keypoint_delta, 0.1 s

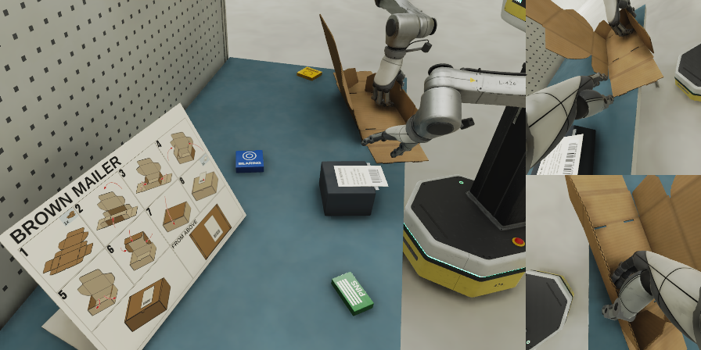R 434 660 1212, 42 84 35, -65 55 -53, 42, tips 13 18 134, 24 76 134, 6 77 133, -11 82 131. L 340 639 810, 2 100 -7, 34 -7 -94, 53, tips 26 -88 116, 36 -152 107, 6 -164 113, -24 -153 108. Base. Camera 1540, 0 63 77, 100 0 0

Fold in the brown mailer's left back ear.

R498512500500499498511494507t501513498i500499500m500503501r500494500 L499501500499499504502499496i500500500m500500500r500500500 B500500500
